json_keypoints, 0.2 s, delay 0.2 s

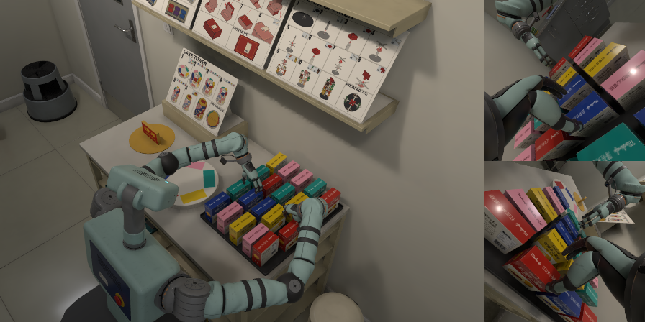R 626 -164 153, 20 0 -98, 2 100 0, 60, tips 13 3 105, 18 75 106, 4 75 105. L 626 73 155, -1 -1 -100, -4 100 -1, 59, tips 13 -3 105, 18 -75 106, 4 -75 105. Base. Camera -208 -742 1417, 50 52 -69, 73 -69 1
{"right": {"points": [601.7, -164.3, 270.2, 624.7, -204.2, 152.5, 626.4, -124.6, 152.7], "thumb": [12.8, 3.2, 104.8], "index": [17.7, 75.4, 105.5], "middle": [3.5, 75.3, 105.2]}, "left": {"points": [626.7, 73.3, 275.3, 624.1, 112.3, 155.1, 627.1, 33.0, 155.5], "thumb": [12.7, -3.4, 104.7], "index": [17.8, -75.4, 105.6], "middle": [3.5, -75.4, 105.3]}, "base": [0.0, 0.0, 0.000]}

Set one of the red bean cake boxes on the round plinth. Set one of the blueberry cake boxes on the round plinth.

{"right": {"points": [604.0, -162.0, 265.8, 629.3, -201.9, 148.4, 628.9, -121.9, 148.4], "thumb": [12.9, 2.7, 104.8], "index": [17.6, 75.4, 105.0], "middle": [3.5, 75.5, 105.3]}, "left": {"points": [629.2, 67.9, 268.3, 628.6, 107.9, 148.4, 629.0, 28.1, 148.3], "thumb": [12.8, -3.1, 104.7], "index": [17.7, -75.6, 105.6]}, "base": [0.3, -0.2, 0.000]}
